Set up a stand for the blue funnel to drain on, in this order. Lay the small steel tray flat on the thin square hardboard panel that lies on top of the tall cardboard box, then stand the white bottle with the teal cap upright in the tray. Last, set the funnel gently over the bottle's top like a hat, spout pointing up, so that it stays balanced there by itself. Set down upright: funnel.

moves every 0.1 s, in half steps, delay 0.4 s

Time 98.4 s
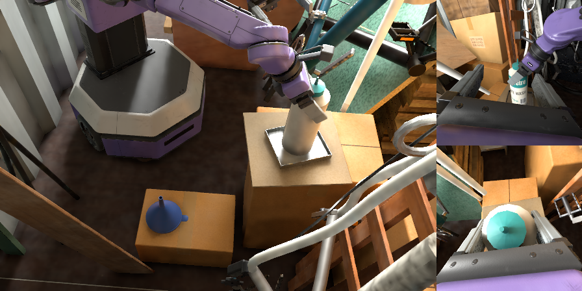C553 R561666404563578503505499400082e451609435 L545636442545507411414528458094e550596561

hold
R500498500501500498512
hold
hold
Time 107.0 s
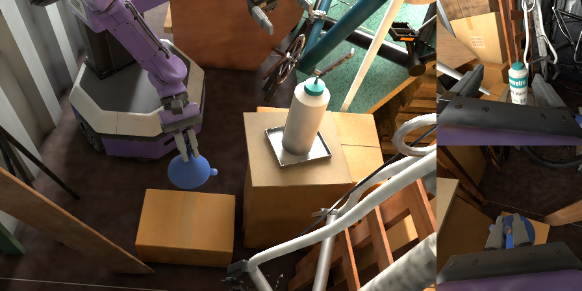C553 R491698391527574438408500461017e428587429 L545636442545507411414528458094e550596561

R559378510e483474527
R561378510500496500500e488478525
R561378510
R562378513500496500500
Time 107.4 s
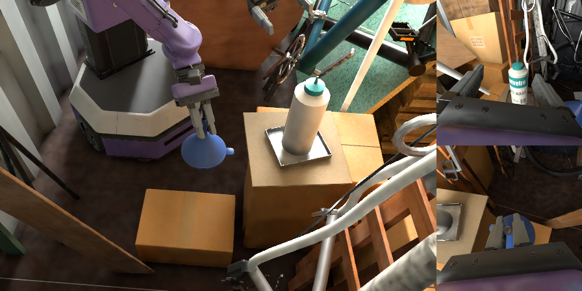C553 R501677393528574438409500459017e423580435 L545636442545507411414528458094e550596561

R560380512500496500500
R562380513
R563378511498496499500
R562378513498496499500
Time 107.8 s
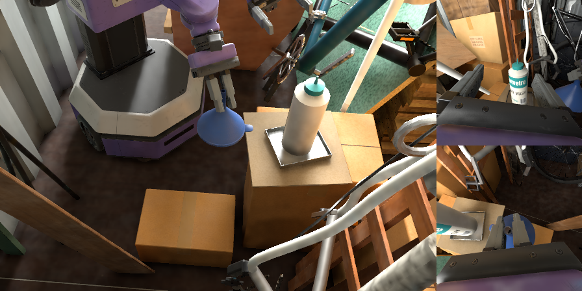C553 R511656395529574439409500458017e422577439 L545636442545507411414528458094e550596561

R563380511498494499500
R571390513500490500500
R580404512500482500500
R586434509500474500500
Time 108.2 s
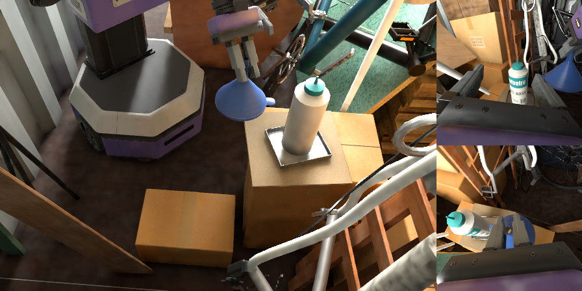C553 R522635397530574439410500456017e425577442 L545636442545507411414528458094e550596561

R589464508498464499500
R588494505499458497500
R587512502499454497500
R583528501499454497500
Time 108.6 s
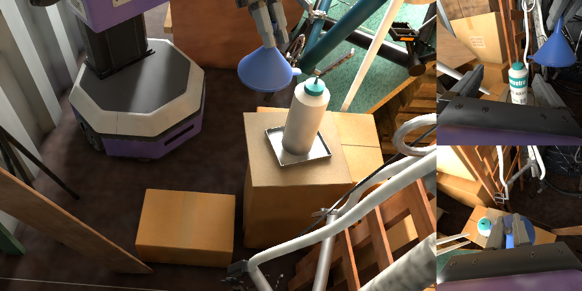C553 R534617400534574442414500449017e435581445 L545636442545507411414528458094e550596561

R578540503499456497500
R567558502499462497500
R552572502498470499500
R532586502
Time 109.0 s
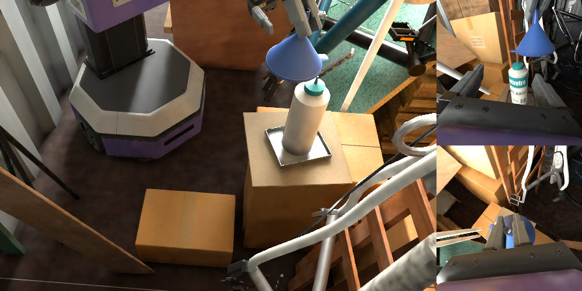C553 R549615401547574452428500430017e444590442 L545636442545507411414528458094e550596561

R515590500500492500500
R504580500e489506482
R498562499
R498538499
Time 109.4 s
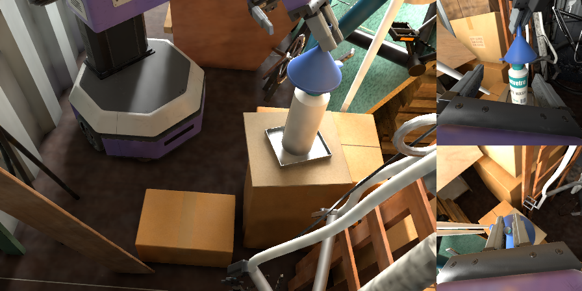C553 R560625401556574462445500417017e449599440 L545636442545507411414528458094e550596561

hold
hold
hold
R499500502
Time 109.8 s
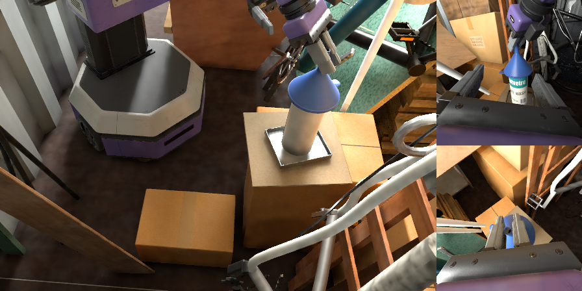C553 R561638401557574464446500416017e448600437 L545636442545507411414528458094e550596561

R499504502498498499500
R497508501
R497512501
R498514499
R500514500
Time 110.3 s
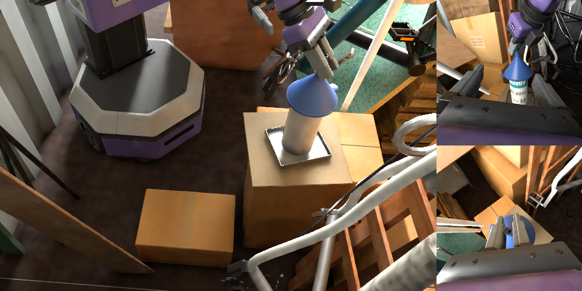C553 R561639401557574464446500416017e447600437 L545636442545507411414528458094e550596561

R499516497
R500500500500500500500
R501500498
hold
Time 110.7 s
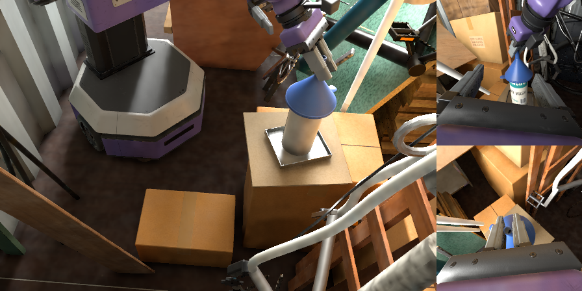C553 R561641402558573464447500415017e447600436 L545636442545507411414528458094e550596561

hold
hold
hold
R499500497500500500528
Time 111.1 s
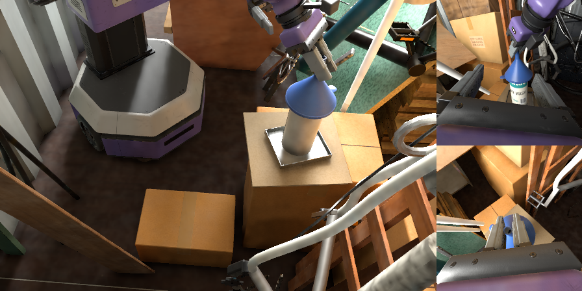C553 R561641402558573464447500415017e447600436 L545636442545507411414528458094e550596561

hold
hold
hold
R499498502500500500514
R490486508
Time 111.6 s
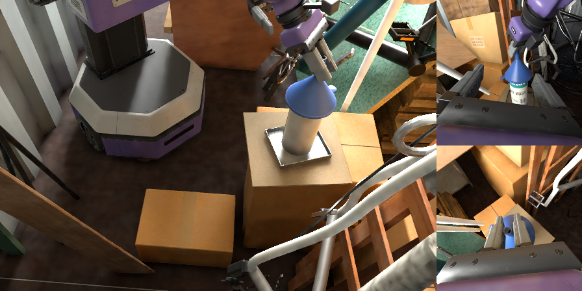C553 R561641402558573464447500415046e447600436 L545636442545507411414528458094e550596561

R475472515500500500520
R452456524
R431450530500500500507
R409456531
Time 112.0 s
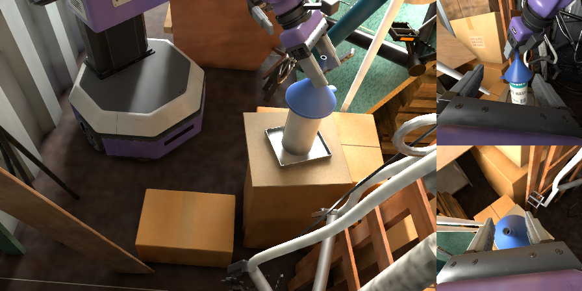C553 R561641402558573464447500415059e446600435 L545636442545507411414528458094e550596561

R394466529500500500505
R391478527
R396484525
R416490521
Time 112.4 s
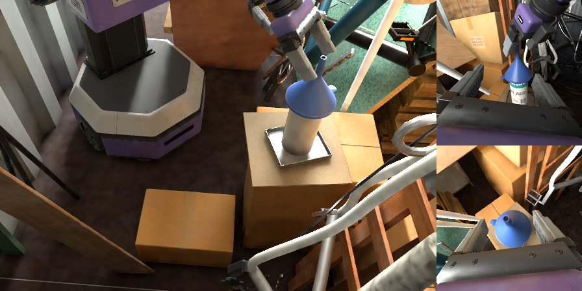C553 R553634406558573464447500415086e435589434 L545636442545507411414528458094e550596561

R436494515e441474504
R462498507
hold
hold
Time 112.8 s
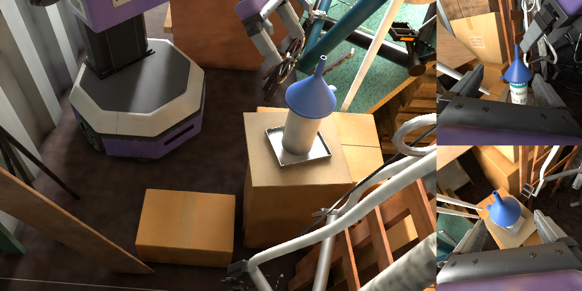C553 R535630410559572464447500415091e418580432 L545636442545507411414528459094e550596561

R500500500
hold
hold
hold
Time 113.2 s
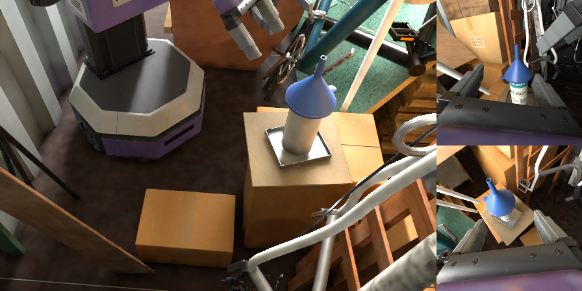C553 R528629412558573464447500415091e413578433 L545636442545507411414528458094e550596561

hold
hold
hold
hold
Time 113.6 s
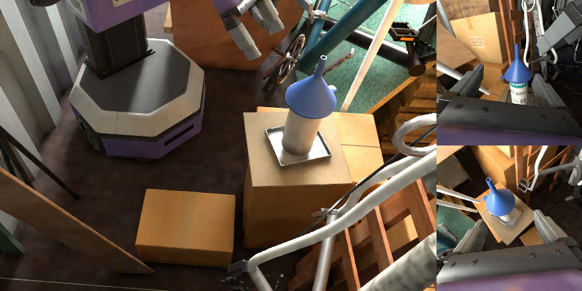C553 R528629412558573464447500415091e413578433 L545636442545507411414528458094e550596561

hold
hold
hold
hold
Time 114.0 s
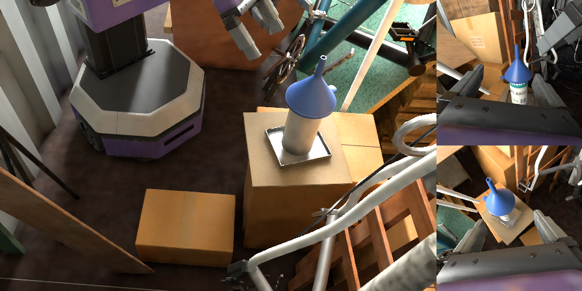C553 R528629412558573464447500415091e413578433 L545636442545507411414528458094e550596561

done
